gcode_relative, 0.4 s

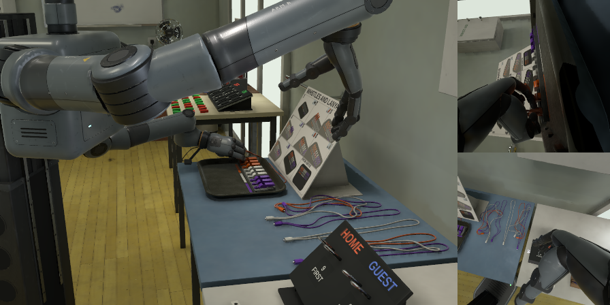R 589 -137 385, -62 24 -75, 78 15 -61, 96, tips 17 -13 122, 29 106 123, 6 107 125, -18 107 121. L 344 622 32, 65 57 -51, -74 62 -25, 0, tips 17 -33 108, 25 -55 110, 6 -44 69, -13 -41 61. Base. Camera 597 -975 558, -18 94 -30, 98 18 -1

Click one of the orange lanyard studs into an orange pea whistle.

T2 G91 G1 X-2.4 Y-2.5 Z3.9 A0.0 B0.0 C0.0 S8.7
T2 M100 (thumb) -0.1 5.8 0.1
T2 M100 (index) 1.2 -7.9 0.2
T2 M100 (middle) 0.0 0.3 2.7
T2 M100 (ring) 0.1 -0.1 2.0
